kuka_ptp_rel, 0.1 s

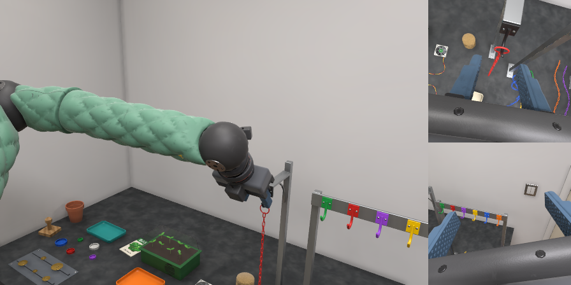R joints 71 18 -24 111 -121 69 -2, 775 8 1469, 60 79 -7, 78 -56 29, 110. L joints -6 115 19 126 -104 79 85, 651 518 1234, 51 41 -76, 62 -78 0, 46. Torso joints 636. Camera 344 -150 1598, 28 91 -31, 96 -29 2

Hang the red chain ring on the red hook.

R: PTP_REL {A1 0.01, A2 0.02, A3 0.01, A4 0.05, A5 0.00, A6 0.02, A7 0.03}
L: PTP_REL {A1 -1.19, A2 0.05, A3 -0.20, A4 -0.72, A5 -0.84, A6 -1.04, A7 0.04}
